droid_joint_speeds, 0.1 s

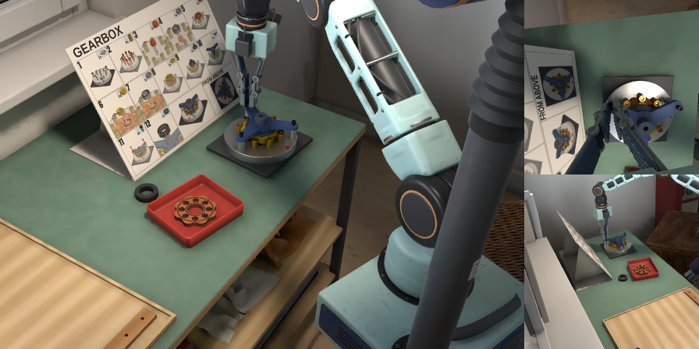R joints 6 52 -12 63 11 66 42, 651 -130 89, 0 1 -100, -87 -49 -1, 8. Torso joints 271. Base. Camera -346 660 903, 59 -50 -63, -62 -78 4

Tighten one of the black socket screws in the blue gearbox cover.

[-0.22, 0.05, -0.43, 0.01, 0.37, 0.04, 1.90, 1.00, 0.000, 0.000, 0.000, 0.00]
